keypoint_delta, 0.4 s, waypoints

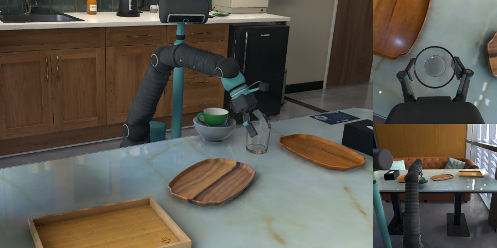R 267 519 1500, 49 79 -37, -59 0 -80, 77. Camera 591, 1 32 95, 100 -5 0

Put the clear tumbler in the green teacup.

R480397512493499492513500513
